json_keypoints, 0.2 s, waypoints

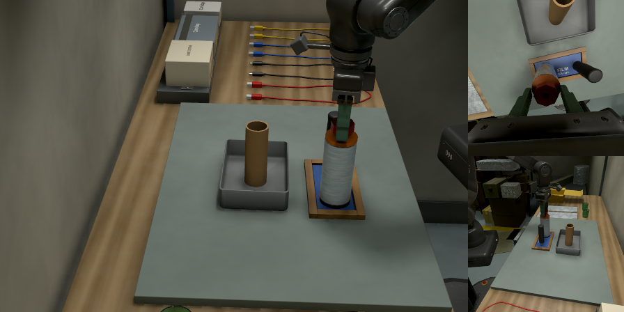R 483 56 188, 0 0 -100, -39 -92 0, 53. Camera 914 1024 755, -20 -83 -52, -97 23 1
{"arm": {"points": [483.4, 55.9, 307.5, 497.6, 89.7, 187.6, 469.0, 22.5, 187.5]}}

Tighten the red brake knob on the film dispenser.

{"arm": {"points": [483.2, 55.8, 308.0, 484.3, 67.4, 188.0, 481.7, 44.5, 188.0]}}
